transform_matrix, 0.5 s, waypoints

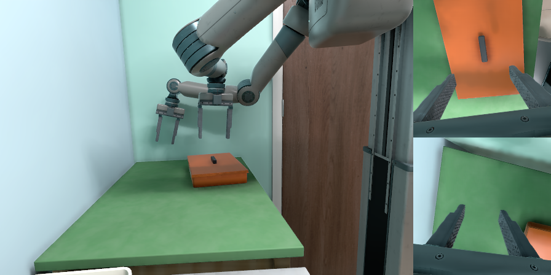R 719 -315 127, 23 8 -97, -92 -31 -25, 64. L 457 -173 170, 7 3 -100, -95 -31 -8, 100. Base. Camera 310 741 313, 19 -97 -16, -98 -18 -4
right matrix: 0.316 -0.919 0.234 0.719 -0.949 -0.305 0.081 -0.315 -0.003 -0.248 -0.969 0.127; gripper: 0.064
left matrix: 0.314 -0.947 0.073 0.457 -0.949 -0.313 0.027 -0.173 -0.003 -0.078 -0.997 0.170; gripper: 0.100
base: 0.000 0.000 0.000

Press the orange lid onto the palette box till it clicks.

done
